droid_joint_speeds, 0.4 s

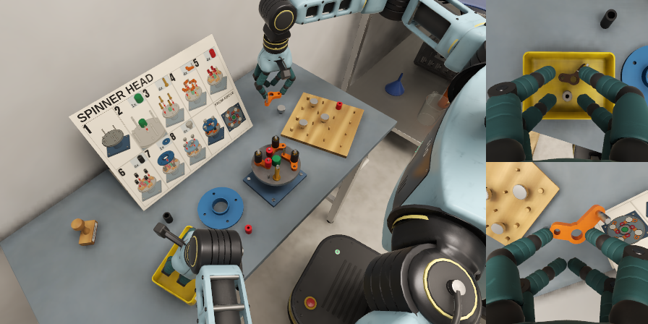R joints 94 38 -90 93 91 -92 4, 508 -153 160, 3 -2 -100, 63 78 0, 33, tips 19 -22 131, 19 27 131, -19 8 127, -19 -8 127. L joints 106 93 -119 136 -126 64 -32, 428 336 95, 49 5 -87, 11 -99 0, 24, tips 18 20 131, 19 -20 131, -19 -20 131, -19 20 131. Torso joints 662. Base. Camera 184 406 739, 36 -44 -82, -82 -57 -5

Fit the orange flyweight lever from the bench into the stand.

[-0.01, -0.38, 0.06, 0.13, 0.04, 0.00, -1.68, 0.84, 0.000, 0.000, 0.000, 0.000, 0.000, 0.000, 0.000, 0.000, 0.000, 0.000, 0.000, 0.000, -0.01, 0.00, -0.01, 0.00, -0.01, -0.01, 0.01, 0.79, 0.000, 0.000, 0.000, 0.000, 0.000, 0.000, 0.000, 0.000, 0.000, 0.000, 0.000, 0.000, 0.004, 0.000, 0.000, 0.000]
